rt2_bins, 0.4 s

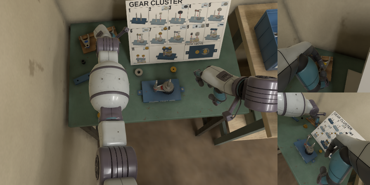R 576 -148 1060, -1 0 -100, 96 29 -1, 20, tips 25 30 134, 26 86 135, 8 54 93. L 998 122 869, 22 -36 -91, -85 -52 0, 2, tips 24 -40 133, 27 -72 135, 8 -54 89. Camera 369 153 1849, 32 -8 -95, -26 -97 -1

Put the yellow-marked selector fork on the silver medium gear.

0 128 128 128 128 128 128 211 128 128 128 128 128 128 128 128 128 129 127 135 130 127 128 255 127 129 130 127 126 129 129 128 124
